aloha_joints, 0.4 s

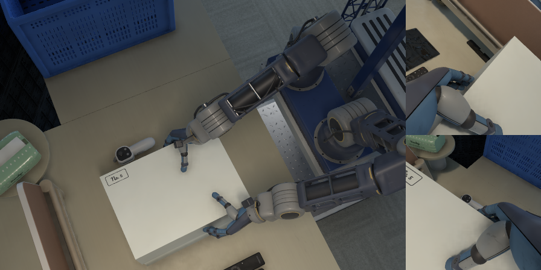R joints -62 23 -50 101 2 41 113, 715 37 285, 43 47 -77, 17 -88 -44, 81, tips 13 -8 103, 18 87 105, 3 90 105, -11 90 102. L joints -91 -32 -99 126 128 -5 -62, 686 213 281, 56 -74 -38, -52 -67 54, 81, tips 13 10 103, 18 -87 105, 3 -90 105, -11 -90 102. Torso joints 462. Camera 815 407 1550, -15 -30 -94, -91 41 1
[-1.584, -0.556, -1.721, 2.195, 2.242, -0.079, -1.078, 1.00, 0.013, 0.010, 0.103, 0.018, -0.087, 0.105, 0.003, -0.090, 0.105, -0.011, -0.090, 0.102, -1.090, 0.406, -0.877, 1.757, 0.027, 0.711, 1.976, 1.00, 0.013, -0.008, 0.103, 0.018, 0.087, 0.105, 0.003, 0.090, 0.105, -0.011, 0.090, 0.102, 0.462]

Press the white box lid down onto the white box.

[-1.787, -0.495, -2.011, 2.248, 2.244, 0.126, -1.083, 0.88, 0.013, 0.010, 0.103, 0.018, -0.074, 0.107, 0.004, -0.086, 0.106, -0.011, -0.090, 0.102, -1.066, 0.462, -0.836, 1.826, 0.067, 0.592, 1.972, 0.85, 0.011, -0.006, 0.103, 0.017, 0.075, 0.108, 0.004, 0.086, 0.106, -0.011, 0.089, 0.103, 0.462]
